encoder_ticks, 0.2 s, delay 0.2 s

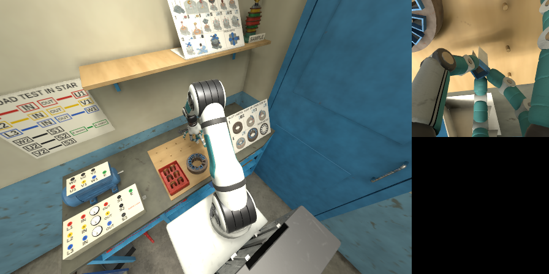R joints 15 41 97 -9 44 58, 593 -169 128, -5 -10 -99, 41 -91 7, 16, tips 0 -16 146, 94 -31 143, 9 13 146, -9 13 146, -92 -30 144. Torso joints 791. Base. Camera 8 142 886, 55 -37 -75, -56 -83 0
2216,2513,3146,1941,2553,2707,16,0,-16,146,94,-31,143,9,13,146,-9,13,146,-92,-30,144,791,0,0,2048

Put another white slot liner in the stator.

2215,2453,3263,1950,2578,3146,1,0,-8,141,92,-30,144,6,8,142,-5,6,142,-90,-29,145,791,0,0,2048
